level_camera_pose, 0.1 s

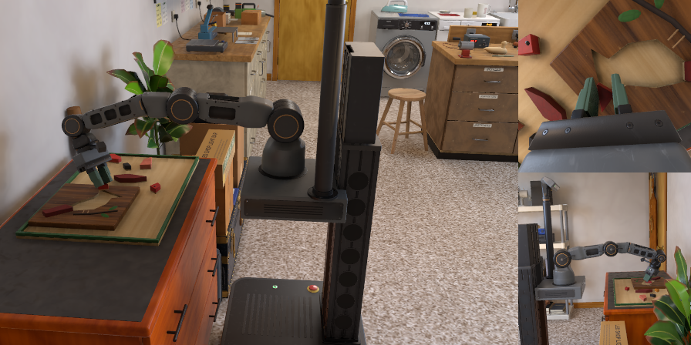R -479 685 1443, 41 87 -28, -58 1 -82, 23. Base. Camera 755, 1 41 91, 100 -1 0
R380671611541587472442501418023 B500500500

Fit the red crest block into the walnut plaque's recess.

R380672611542586472443500418019
